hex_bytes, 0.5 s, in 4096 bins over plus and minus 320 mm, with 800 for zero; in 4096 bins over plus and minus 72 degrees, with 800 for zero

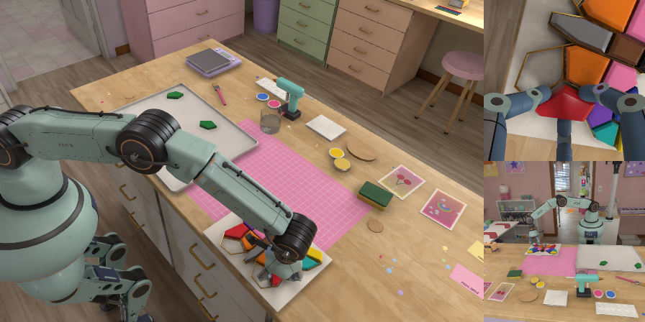R 114 857 440, -3 98 20, 85 -8 53, 38, tips 0 -26 146, 23 14 146, -25 14 146. Base. Camera 891, 2 71 70, 100 -2 0

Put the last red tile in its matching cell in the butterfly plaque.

8028007F8800800800B188007BA8108528258157A183781D800800800
